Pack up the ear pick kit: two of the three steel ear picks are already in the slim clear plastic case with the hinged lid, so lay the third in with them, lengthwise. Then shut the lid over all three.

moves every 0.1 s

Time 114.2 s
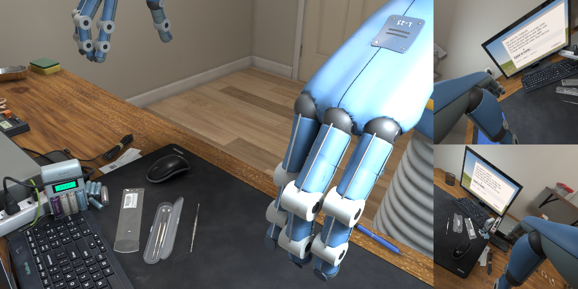C531 R450571475500600500430500429154t526483696i537667699m507668700r478668694e526427455 L531576343500600500570500571154t526517696i537333699m507332700r478331694e631428348

R502498500 L502498500
Ri499500500m500497500 L502499500
Ri496500500m500469498r500484502
Ri493500499m501431477r500434490
Ri492500499m503415440r502407454
Ri494501499m503439433r504422417
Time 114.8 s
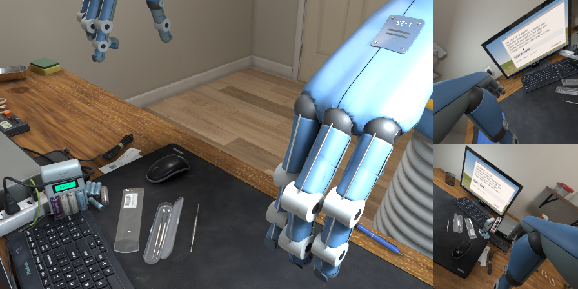C531 R450571475500600500430500429123t526483696i530667698m508595673r478600680e526427455 L531576343500600500570500571154t526517696i537333699m507332700r478331694e631429349

Rm503475453r504465427
Rm501494482
Rm500498490r500500489
Rm500500493
R503499496500501501500t500506502i499485503
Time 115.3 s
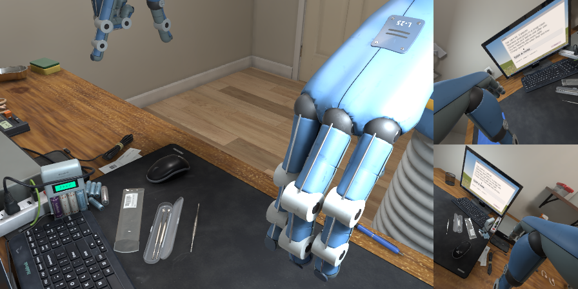C531 R450571475500600500430500429111t526482696i527668697m510570623r482565607e526427455 L532576343500600500570500571154t526517696i537333699m507332700r478331694e631429348

R507501484500505502500t500512502i499480503 L504498498
R511504469499510503500i500483501 L506498496
R516506452499515504500t500512500i500490500 L509498493
R520509442499518505500t500510500i500490500e540512442 L512499490
R522511437499519506500t500510500i500488500e549518433 L514499488
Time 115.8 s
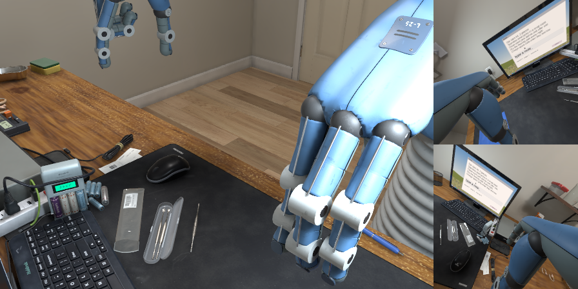C531 R453573462496600499420496440081t527500698i526643700m511570620r481565607e535427444 L533576341500600500570500571154t526517696i537333699m507332700r478331694e633428347

R523514436499520506500t500511500i500490500e553521435 L515499486
R523517436499520506500t500510500i500490500e550515448 L516498485
R522518436499520506500t500510500i500496500e547511459 L516498486
R523520437499520506500t500509500i500496500e546513463 L516498486
R522520441499519505500t500509500i500498500e545518463 L515498487
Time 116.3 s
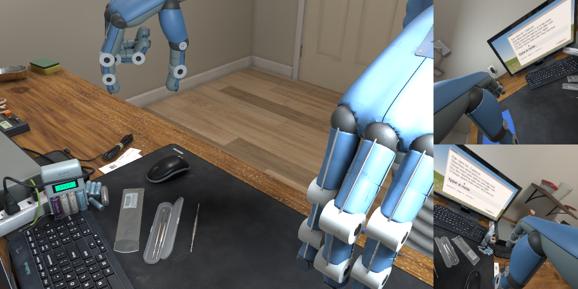C531 R461580436487599500407488466059t527515698i526630700m511570620r481565607e557432423 L539576335500600500570500571154t526517696i537333698m507332700r478331694e637427343

R520519450499516504500t500502500i501493500m500500499r500500499e538521468 L513499489
R517516458499513504500i500499500m500499500r501500500e527519476 L510499491
R514515465499510504500t500502500i500497500r501500500e514513486 L508499494
R512515468499509503500t500512499i500491499m500500497r500500497e504509493 L507499496
R511516470499509503500t500500499i500501500m500501500r499500500e498509496 L505499497
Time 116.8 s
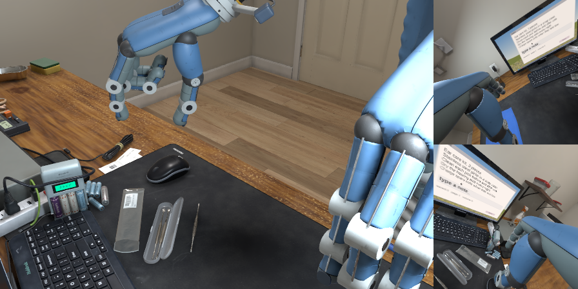C531 R467587419481598502403482486049t527522698i527623700m511570619r482565606e570438414 L543576331500600500570500571154t526517696i537333698m507332700r478331694e640426341

R511517471499510502500t499500500m500500501e495510497 L504499497
R511517472499510502500t500497500m500500502r500500502e493512496 L504499498
R511520472498510502500e491516495
R511524472498511503500e490521492 L503498499
R511528472499512503500e487528491
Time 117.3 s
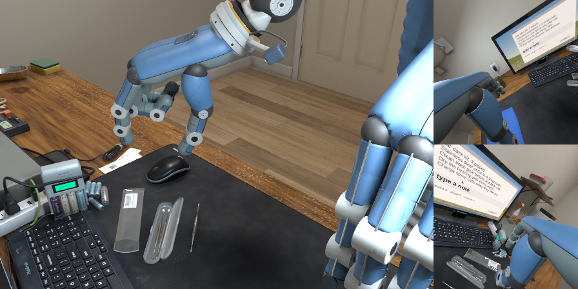C531 R470594408479598503402479499050t527522698i527627700m511570620r482565606e569442412 L544576330500600500570500571154t526517696i537333699m507332700r478331694e641426340

R510533473499513504500e482532491
R510539475499514504500e470538495
R509543480499514503500e459541500
R507539488499512503500e456539504
R504530495498509502500e461533506
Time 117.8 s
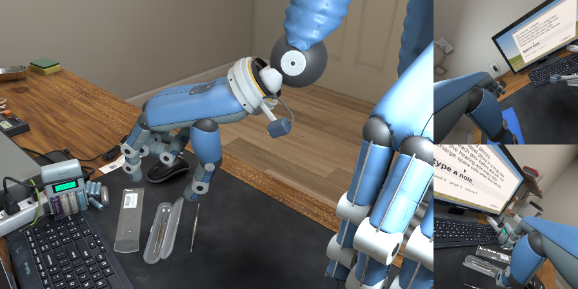C531 R474609397474596507406473519051t527522698i527627700m511570620r482565606e559455409 L544576330500600500570500571154t526517696i537333699m507332700r478331694e641426340

Re473520506
R501506501
hold
hold
hold
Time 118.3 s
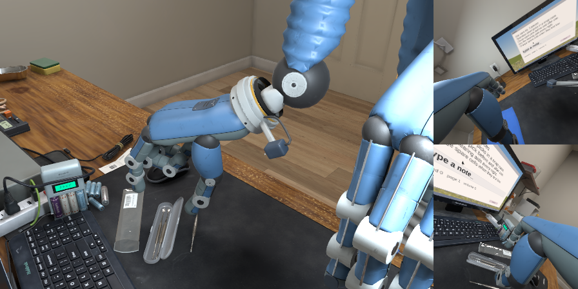C531 R474616397473596507407472525051t527522698i527627700m511570620r482565606e554459411 L544575330500600500570500571154t526517696i537333699m507332700r478331694e641426340

R500498500500500500500
hold
hold
L502498502
hold
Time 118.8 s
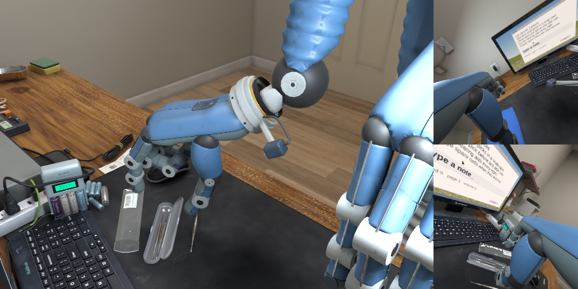C531 R474616396473596507407472525051t527522698i527627700m511570620r482565606e553459411 L544576330500600500570500571154t526517696i537333699m507332700r478331694e641426340

hold
R501499501 L502498501
hold
hold
R501508501e485513504
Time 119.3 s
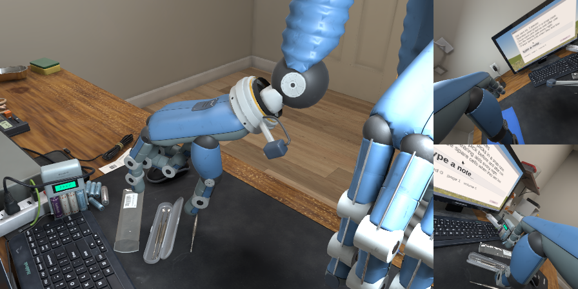C531 R474616397473596507407472525051t527522698i527627700m511570620r482565606e553459411 L544575331500600500570500571154t526517696i537333699m507332700r478331694e641425340

R500516501e475520508
R499521501e470524510
R497519502e472523510
R495512501e476517510
R496507502e479513510
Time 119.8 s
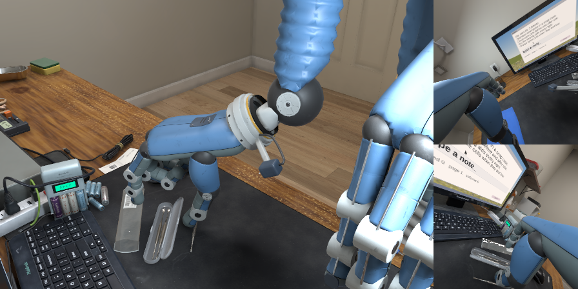C531 R473623397473596508407472525051t527522698i527627700m511570620r482565606e545465414 L544575331500600500570500571154t526517696i537333699m507332700r478331694e641426340

R497503501
R500501501
R507501500 L501499500
R516501499
R525501499e501505498
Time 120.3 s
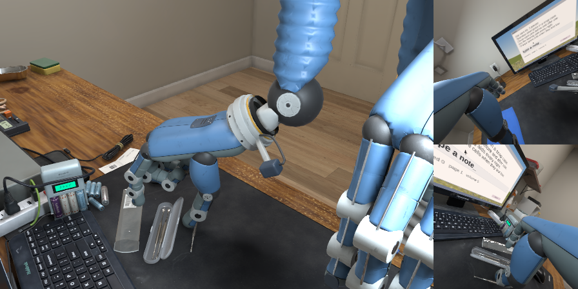C531 R473624397473596507407472525048t527524698i527627700m511570620r482565606e542466415 L544575330500600500570500571154t526517696i537333699m507332700r478331694e641426340

R532501498t499497501e495505502
R532500499t499496501e496506501
R530501498t499495501
R524501499t499495500
R518500499t499494500
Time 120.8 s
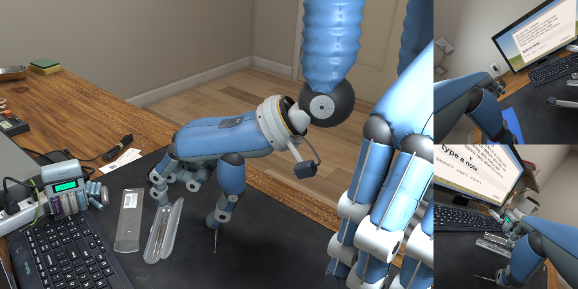C531 R485623396473596507407472525048t527525698i527627700m511570620r482565606e543465415 L544575330500600500570500571154t526517696i537333698m507332700r478331694e641426340

R511494500t499493500
R508487500500500499500
R510482500499498497500
R514482499497496495500t501505500i500496498
R522488499495494492500t502511494i502488484
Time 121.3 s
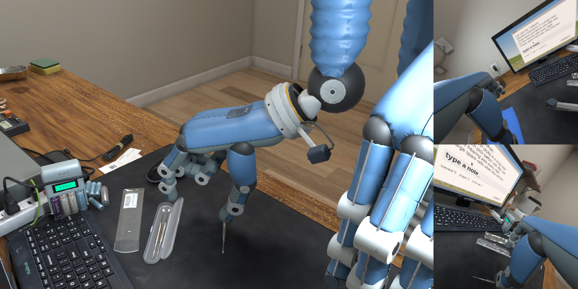C531 R489619395476597505406476523050t526521698i527624698m511570620r482565606e544460416 L544575330500600500570500571154t526517696i537333699m507332700r478331694e641426340

R528495498493493489500t502514487i502489483
R529503498492492487500t502511484i503490483
R525510499492492487500t501503492i503490492
R517515500494493489500t500500497i502489496
R510518501496495492500t501509493i501490500
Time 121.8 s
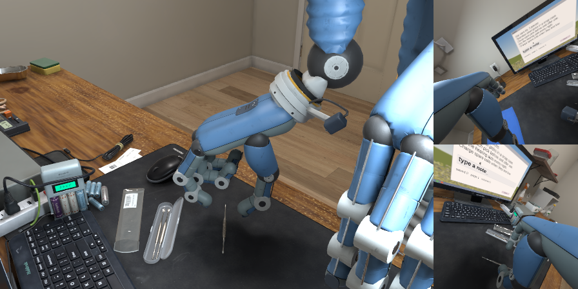C531 R500622394492599493401493514027t528534683i531604678m511570620r482565606e539453422 L544575330500600500570500571154t526517696i537333698m507332700r478331694e641426340

R505518501t501512492i500495500
R503515501t501511494i501495500
R502509500499500499500t500506499
Rt500507500i500497500
Rt500503500
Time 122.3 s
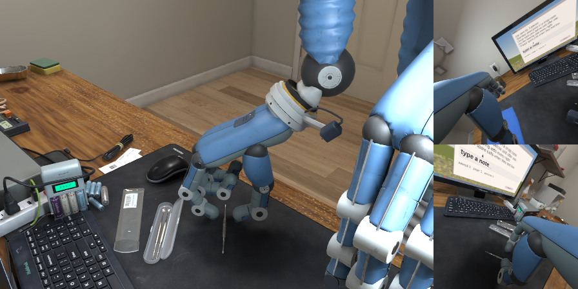C531 R501627394495600492401496512009t529549676i532598679m511570620r482565606e535458423 L544575330500600500570500571154t526517696i537333699m507332700r478331694e641426340

Rt500503500
Rt500503500
Rt500501499i500497499m500500499r500500499
Rt500502500i500499500m500500501r500500501
R501498501t500501500m500500501r500500501
R502497501i500501500m500500501r500500501
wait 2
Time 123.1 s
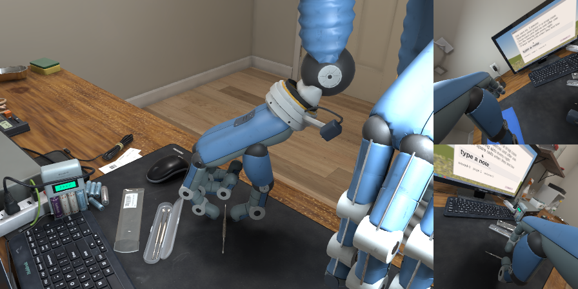C531 R501627394495600492401496512005t529553676i532597679m511570620r482565607e535457423 L544575330500600500570500571154t526517696i537333698m507332700r478331694e641426340

R501498501
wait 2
R501499501
R501502501
R500504501500499500500
R500506501
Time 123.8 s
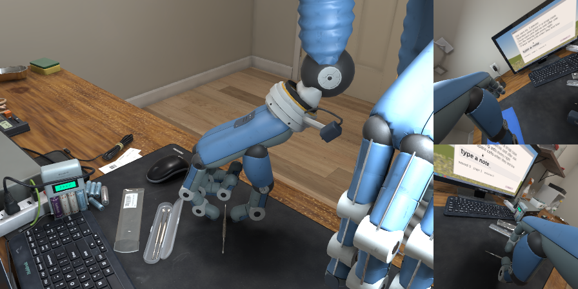C531 R501628394495600492401496512005t529553676i532597679m511570620r482565607e535458423 L544575330500600500570500571154t526517696i537333699m507332700r478331694e641426340

R499506501
R500506502500499500500
R500506502
R500506501
R500505501
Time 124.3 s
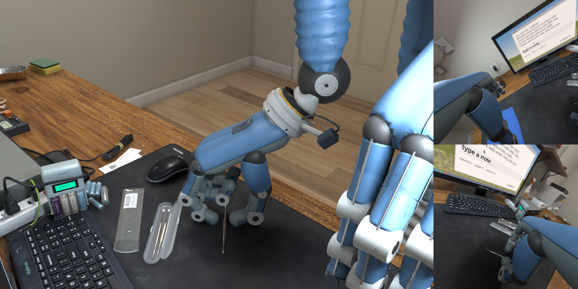C531 R500631394495600492401496511005t529553676i532597679m511570620r482565607e534461423 L544575330500600500570500571154t526517696i537333699m507332700r478331694e641426340

R501505501
R501505501
R501505500
R501505500
R501504500
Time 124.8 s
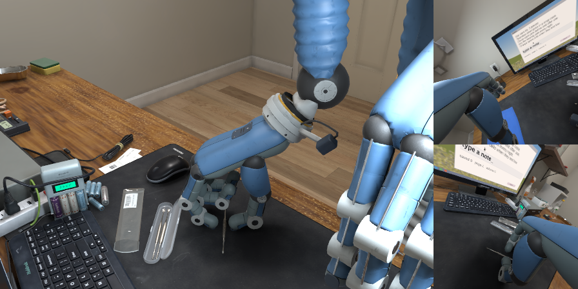C531 R500633394495600492401496511005t529553676i532597678m511570620r482565607e533463422 L544575330500600500570500571154t526517696i537333698m507332700r478331694e641426340

R501498501
hold
hold
hold
hold
hold
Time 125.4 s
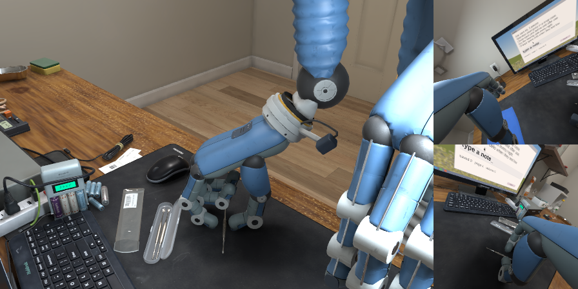C531 R500633394495600492401496511005t529553676i532598678m511570620r482565607e533463423 L544575330500600500570500571154t526517696i537333699m507332700r478331694e641426340

R501500500t500499500
R501502500t500504500i500496500
Ri500495500
hold
Rt500503500i500496500
Ri500496500
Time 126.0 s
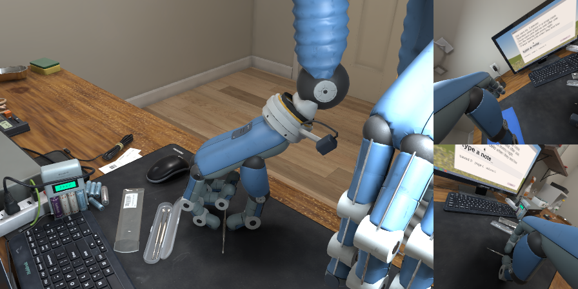C531 R500633394495600492401496511000t529557676i533593678m511570620r482565607e533463422 L544575330500600500570500571154t526517696i537333699m507332700r478331694e641426340

Ri500496500
R502501501t500503501i500496501
Rt500503501i500496501
Rt500503501i500496501
Rt500504500i500496500
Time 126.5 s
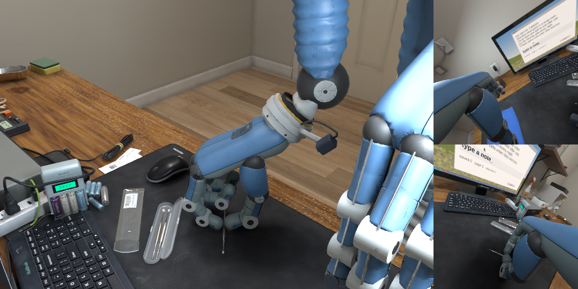C531 R500633394495600491401496511000t530561676i533587678m511570620r482565607e533463423 L544575330500600500570500571154t526517696i537333698m507332700r478331694e641426340

Rt500504500
Rt500499500i500499500
Rt500502499i500497499m500500498r500500498
Rt501504498i501495498m500499495r500500495
Rt501506497i501493497m500499495
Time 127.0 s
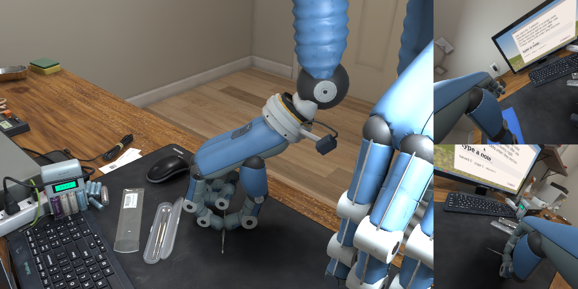C531 R500633394495600491401496511000t530563676i534585678m511570618r482565605e533463422 L544575330500600500570500571154t526517696i537333698m507332700r478331694e641426340

Rm500499495r500500495
R502500501m500500495r500500495
R502496501m500500495
R502491501m500500495r500501496
R502483501m500500495r500501496
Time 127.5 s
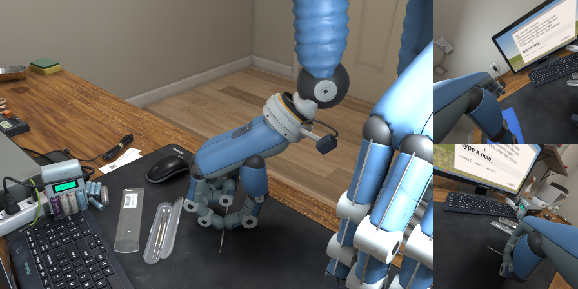C531 R500633394495600492401496511000t530563675i534584678m511569610r482565597e533463423 L544575330500600500570500571154t526517696i537333698m507332700r478331694e641426340

R501476500m500500495r500501496
R498473500500500498500m500500495r500501496
R496474500500500497500
R495481500500500497500m500502497r500502497
hold
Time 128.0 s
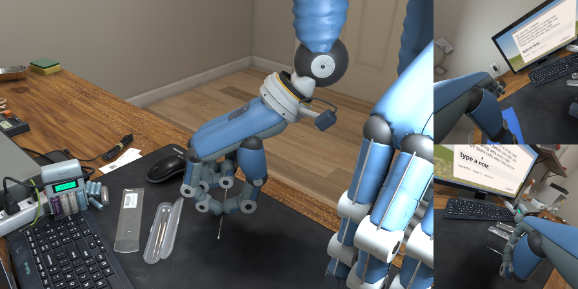C531 R499624394497600491401498511000t530563675i534584678m511569603r482567592e534454426 L544575330500600500570500571154t526517696i537333699m507332700r478331694e641426340

R500495501
hold
hold
R490493500500499496500
R477488499499499492500
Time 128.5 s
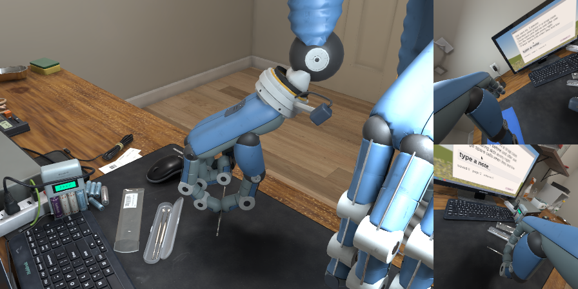C531 R498622394500600492401501510000t530563675i534584678m511571602r482568591e533452427 L544575330500600500570500571154t526517696i537333699m507332700r478331694e641426340

R459486498498499489500
R449488497498499486500
R444495498498499486500
R446500496497499487500
R453506496497499489500
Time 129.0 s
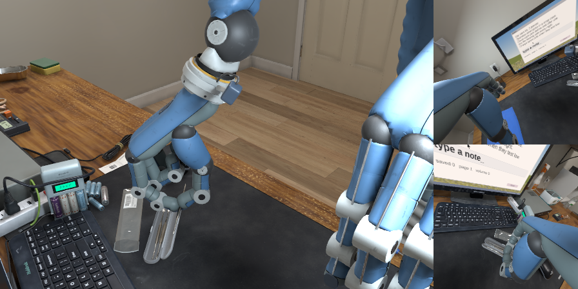C531 R479621392521597490403521509000t530563675i534584678m511571602r482568591e523449439 L544575331500600500570500571154t526517696i537333699m507332700r478331694e641426340

R462512496497499491500
R474516498498499493500
R485518500
R494517501
R500514501
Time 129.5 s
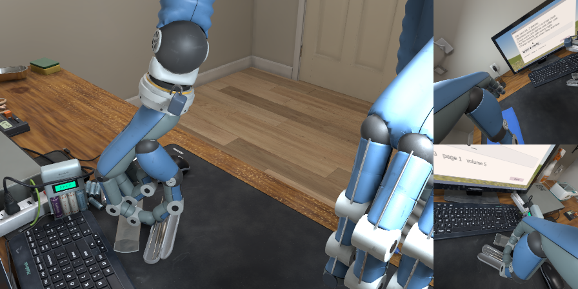C531 R470628391530595489405531507000t530563675i534584678m511571602r482568591e511459449 L544575331500600500570500571154t526517696i537333698m507332700r478331694e642426340

R502510500499501502500
R502507501
hold
R501501500t500505498i501495497m500501499r500501499
Rt500502499i500498499
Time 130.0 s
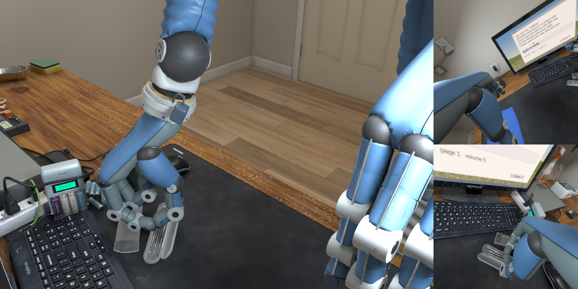C531 R469630391529595488405530508000t530563675i534584678m511572601r482569590e512462446 L544575331500600500570500571154t526517696i537333699m507332700r478331694e642426340

R502499500500500500500t500499500i500501500m500499500r500499500
Rt500498500i500502500m500499501r500499501
Rt500497500i499503500
Rt500493500i499510500m500500503r500498507
Rt500495500i499511500m500499505r500498508
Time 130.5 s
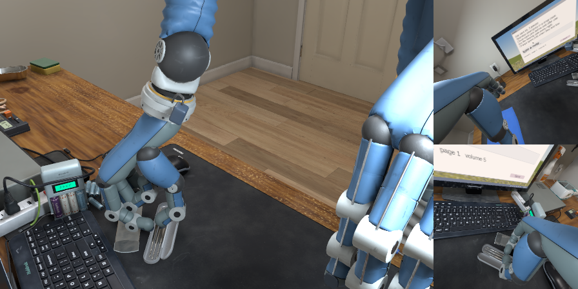C531 R469631391529595488405530508000t530558675i533591678m511571603r482566594e512462447 L544575331500600500570500571154t526517696i537333699m507332700r478331694e642426340

Ri499511500m500499512r500499509
Ri499507501m500498512r500499509
R502493501500500501500i500500501m499501510r500499507
R503486501501500503500t500496501i500500501m499501506r500499505
R505477499502500508500t500488501i499507500
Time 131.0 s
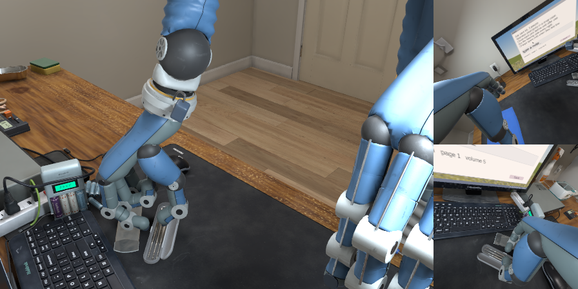C531 R469629391527595488404528508005t530554676i532598679m510570618r482565606e513461446 L544575331500600500570500571154t526517696i537333699m507332700r478331694e642426340

R507470497504499513500t500491501i499505500m500500502e540479458
R510470494506499517500t500492500i499506500
R510472492507499520500t500490502i498511504
R511480492507499521500t499488511i495519519
R510488493507499522500t498481521i496520520
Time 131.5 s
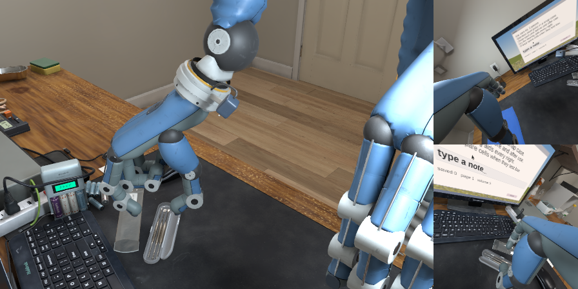C531 R471619389506600494401507508029t529538680i529615687m510570620r482565606e532451429 L544575330500600500570500571154t526517696i537333699m507332700r478331694e642426340

R509497494506499521500t500486517
R509504495506499520500t500492508i500504503e530530464
R507509497505499516500t498494502e515532476
R506511498t498499500e500528489
R503512500502500505500t499498500e493524496
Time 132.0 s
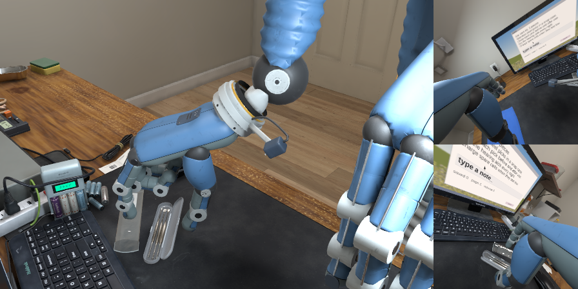C531 R472621388481598501402480506051t527522698i527627700m510570620r482565606e543459417 L544575330500600500570500571154t526517696i537333699m507332700r478331694e641426341

R501512501t499500500e491521499
R501510501t500499500e493517499
R501505501e494512500
hold
hold
hold
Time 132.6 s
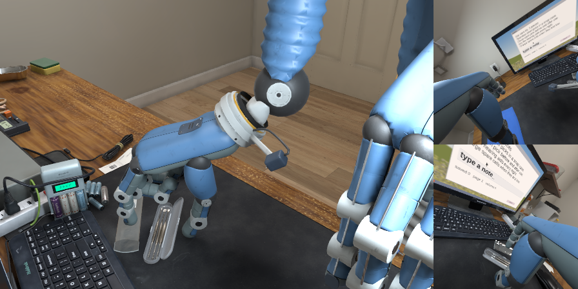C531 R472624388480598502402480506051t527522698i527627700m510570620r482565606e541463417 L544575330500600500570500571154t526517696i537333699m507332700r478331694e641425340

R498498501500499501500
R494496501499498501500
R492492501
R491489501
R489488501
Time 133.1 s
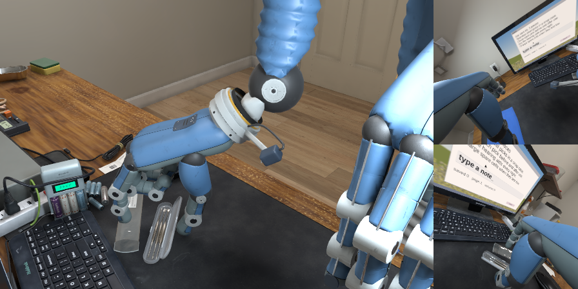C531 R470623388479598501402479505051t527521698i527627700m510570620r482565606e540462417 L544575330500600500570500571154t526517696i537333699m507332700r478331694e641426340

R487489502
R486491502
R486493502
R484496502
R482497502
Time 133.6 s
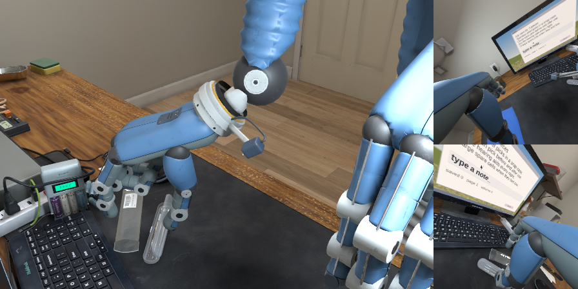C531 R463620388479598501402479505052t527521698i527627700m510570620r482565606e538460420 L544575330500600500570500571154t526517696i537333699m507332700r478331694e641426340

R482499502
R483501502
R488502501
R492503501
R497502501500500501500
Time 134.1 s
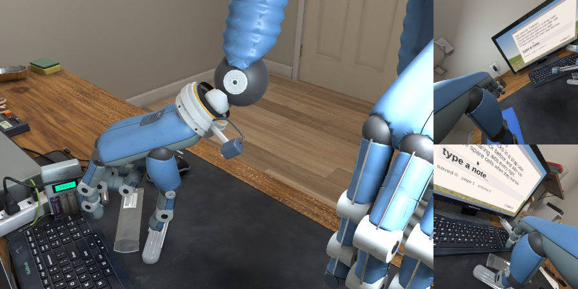C531 R457621388480598501402480505052t527521698i527627700m510570620r482565606e535462421 L544575331500600500570500571154t526517696i537333699m507332700r478331694e641426340

Rt500501500
R500502501
Rt500502500
hold
hold
R503494502
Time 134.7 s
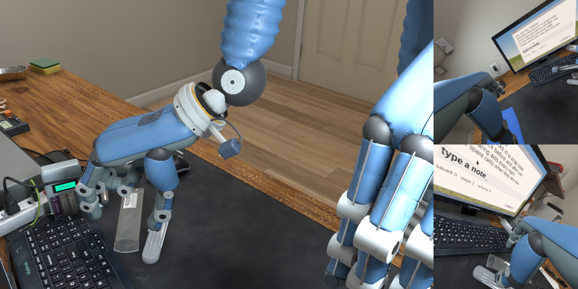C531 R457621388480598500402480505051t526522698i527627700m510570620r482565606e534463422 L544575330500600500570500571154t526517696i537333699m507332700r478331694e641426340

R505485502501500502500
R510470501
R517455499
R527448499t500499500
R536448498
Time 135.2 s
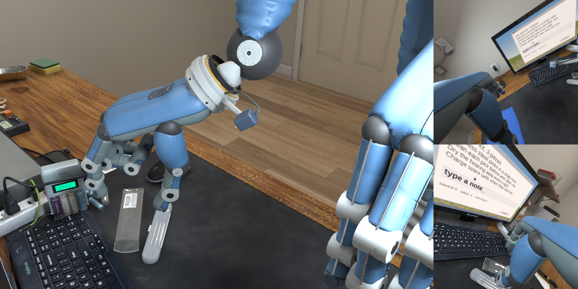C531 R462607388478598500403478504051t527522698i527628700m510570620r482565606e539452422 L544575331500600500570500571154t526517696i537333698m507332700r478331694e641425340

R539458498501501500500
R536468498
R526482499
R514491500
hold
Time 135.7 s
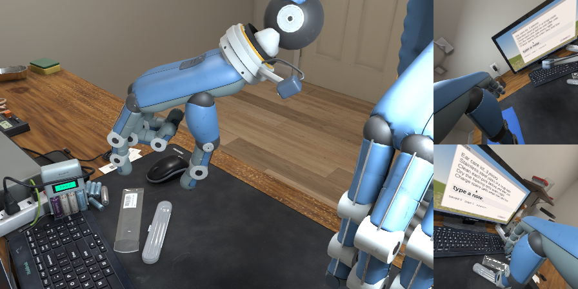C531 R473597388477597501403477505051t527522698i527628700m510570620r482565606e549440422 L544575330500600500570500571154t526517696i537333699m507332700r478331694e641426340

hold
R502498501
hold
hold
hold
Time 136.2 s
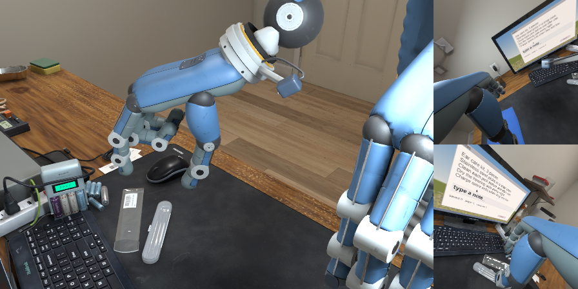C531 R473597388478598501403478505051t527522698i527628700m510570620r482565606e549440423 L544575330500600500570500571154t526517696i537333699m507332700r478331694e641426340

hold
hold
hold
hold
hold
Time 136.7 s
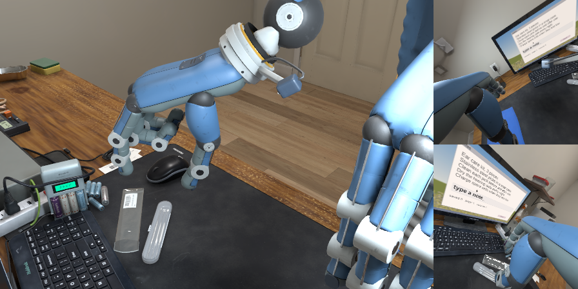C531 R473597388478598502403478505051t527522698i527628700m510570620r482565606e549440423 L544575330500600500570500571154t526517696i537333698m507332700r478331694e641426340

done
